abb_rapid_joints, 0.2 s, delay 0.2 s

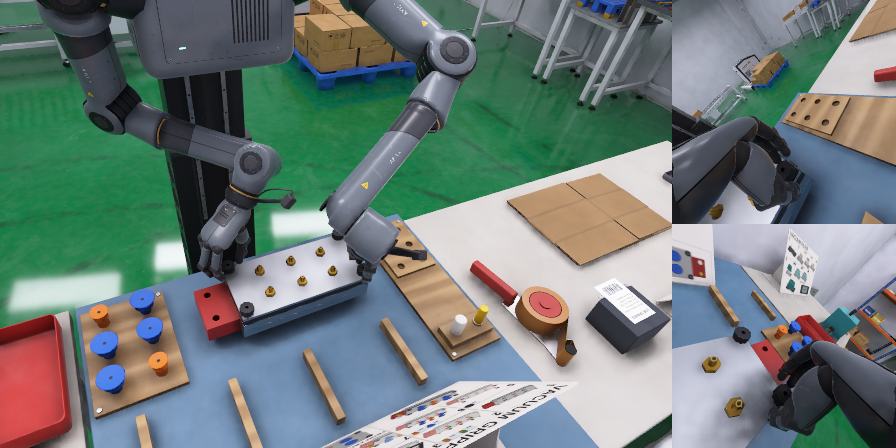R joints -22 1 -53 102 -49 -100 110, 310 -78 100, 2 1 -100, 39 -92 0, 38, tips 16 19 123, 26 73 125, 6 74 124, -13 40 67. L joints 58 41 -89 92 89 -93 -144, 425 179 101, 1 0 -100, 89 -46 1, 37, tips 17 -20 123, 26 -74 125, 6 -73 124, -13 -40 66. Torso joints 859. Base. Camera 937 -230 821, -62 39 -68, 46 88 9
T_ROB_R: MoveAbsJ [-21.5,1.4,-52.6,101.7,-49.5,-99.8,110.2], vmax, fine, tool0;
T_ROB_R: g_MoveTo 37.6;
T_ROB_R: Set_thumb [16.4,19.4,123.4];
T_ROB_R: Set_index [25.9,73.3,124.6];
T_ROB_R: Set_middle [5.6,73.7,124.4];
T_ROB_R: Set_ring [-13.1,40.3,66.9];
T_ROB_L: MoveAbsJ [58.0,41.5,-88.6,91.8,89.2,-93.0,-144.3], vmax, fine, tool0;
T_ROB_L: g_MoveTo 37.2;
T_ROB_L: Set_thumb [16.8,-19.9,123.4];
T_ROB_L: Set_index [26.0,-73.7,124.8];
T_ROB_L: Set_middle [5.6,-73.5,124.5];
T_ROB_L: Set_ring [-13.1,-40.4,66.4];
Set_torso [858.7];
Set_base [0.0,0.0,0.0];

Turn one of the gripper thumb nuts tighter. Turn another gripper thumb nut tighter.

T_ROB_R: MoveAbsJ [-21.8,2.0,-53.3,104.9,-50.1,-101.0,107.2], vmax, fine, tool0;
T_ROB_R: g_MoveTo 41.1;
T_ROB_R: Set_thumb [16.4,17.4,123.4];
T_ROB_R: Set_index [25.9,75.3,124.6];
T_ROB_R: Set_middle [5.6,75.7,124.4];
T_ROB_R: Set_ring [-13.2,40.5,67.1];
T_ROB_L: MoveAbsJ [58.6,43.8,-87.1,95.1,90.7,-93.9,-141.9], vmax, fine, tool0;
T_ROB_L: g_MoveTo 40.8;
T_ROB_L: Set_thumb [16.8,-17.9,123.4];
T_ROB_L: Set_index [26.0,-75.7,124.8];
T_ROB_L: Set_middle [5.6,-75.5,124.5];
T_ROB_L: Set_ring [-13.2,-40.7,66.6];
